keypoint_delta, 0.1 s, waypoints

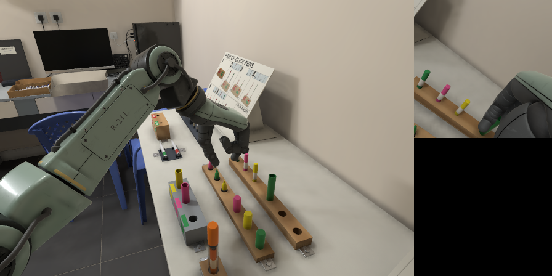R 36 313 511, 7 100 2, 94 -7 32, 16, tips 20 32 148, 20 80 150, 8 53 88, -13 48 79. Camera 450, -1 45 89, 100 2 0

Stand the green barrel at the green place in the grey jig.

R569500490506500502498500498t500499500i501500501m500500501r500500500
